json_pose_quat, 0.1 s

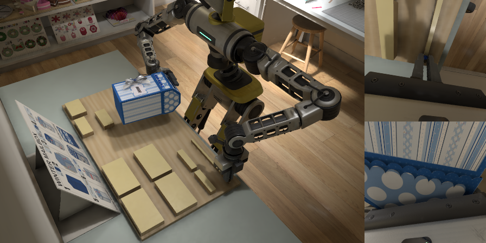R 295 32 140, 19 98 1, 38 -7 -92, 105. L 301 418 42, 0 0 -100, -100 2 0, 9. Base. Camera 854 924 1018, -41 -59 -70, -83 56 2
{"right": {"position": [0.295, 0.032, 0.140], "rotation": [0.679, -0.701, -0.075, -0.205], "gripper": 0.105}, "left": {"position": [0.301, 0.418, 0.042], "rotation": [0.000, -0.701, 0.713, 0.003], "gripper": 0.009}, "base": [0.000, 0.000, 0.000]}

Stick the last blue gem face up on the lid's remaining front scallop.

{"right": {"gripper": 0.070}, "left": {"position": [0.302, 0.412, 0.056], "rotation": [0.001, -0.701, 0.713, 0.002], "gripper": 0.008}}
